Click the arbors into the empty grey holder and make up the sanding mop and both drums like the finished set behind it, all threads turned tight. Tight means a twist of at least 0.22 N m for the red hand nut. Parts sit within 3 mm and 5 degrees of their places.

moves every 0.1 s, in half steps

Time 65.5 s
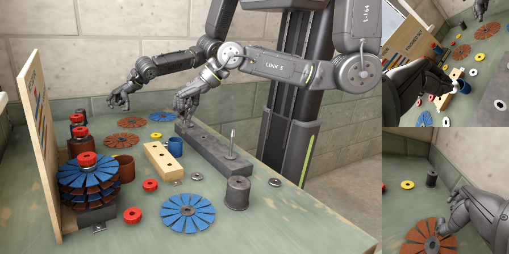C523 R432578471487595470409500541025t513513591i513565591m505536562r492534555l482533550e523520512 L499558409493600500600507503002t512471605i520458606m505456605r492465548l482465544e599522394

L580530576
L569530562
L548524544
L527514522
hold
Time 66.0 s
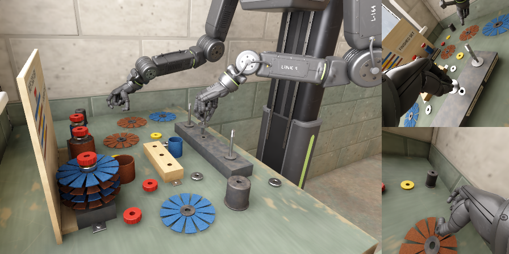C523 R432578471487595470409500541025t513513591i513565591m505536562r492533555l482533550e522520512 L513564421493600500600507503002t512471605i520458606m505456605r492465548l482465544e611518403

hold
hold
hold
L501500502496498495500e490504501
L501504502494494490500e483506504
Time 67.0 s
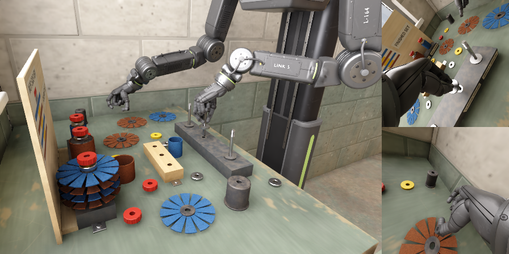C523 R432578471487595470409500541025t513513591i513565591m505536562r492534555l482533550e522520512 L513566422502600495600498508002t512471605i520457606m505456605r492465548l482465544e607520404

hold
Lt504490497m500501499
hold
L502500499498498501500
L502502499500496503500e500500494
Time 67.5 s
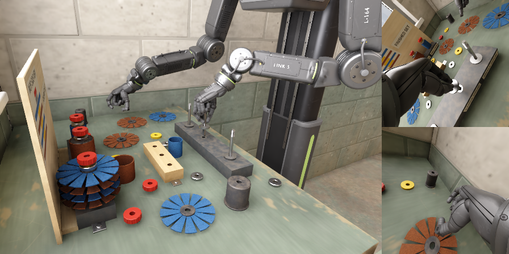C523 R432578471487595470409500541025t513513591i513565591m505536562r492533555l482533550e522520512 L513566422502600494600498508002t513471605i520457606m505456605r492465548l482465544e607520404

L502506499500496503500e498500486
L502508499e496502480
L503512497e496502483
L502514499e497502490
L503514500e499500496
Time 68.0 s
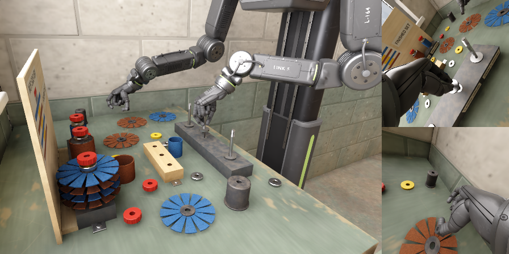C523 R432578470487595470409500541025t513513591i513565591m505536562r492533555l482533550e522520512 L513568421501600494600500510002t513471605i520457606m505456605r492465548l482465544e606520401

L503514500e499500498
L503510500
hold
hold
Lt502490497
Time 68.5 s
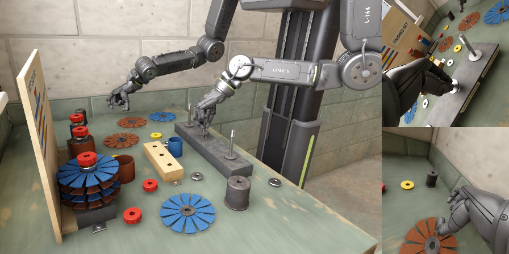C523 R432578470487595470409500541025t513513591i513565591m505536562r492533555l482533550e522520512 L513570421501600494600500510002t513471605i520456606m505456605r492465548l482465544e606520401

hold
hold
L503506500
L503514500
L503522500e495500494
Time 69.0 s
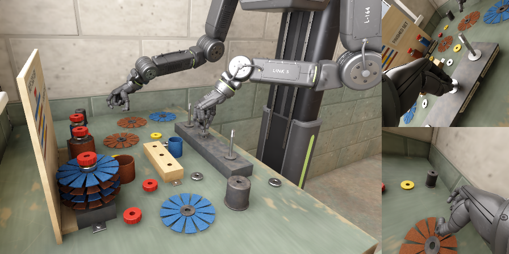C523 R432578471487595470409500541025t513513591i513565591m505536562r492533555l482533550e522520512 L513571421501600494600500510002t513470605i520456606m505455605r492465548l482465544e606520401

L502524499e493502485
L502526499e490502482
L502526499e490502482
L502528499e492502488
L502528499e493502495
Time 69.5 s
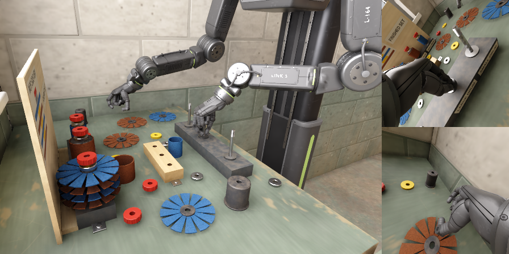C523 R432578471487595470409500541025t513513591i513565591m505536562r492533555l482533550e522520512 L513576422501600494600500510001t514470605i520457606m505455605r492465548l482465544e604521398

L503526497t499492497i499503498m500502499e497502500
L502528496e497502503
Le498502501
hold
L502518496
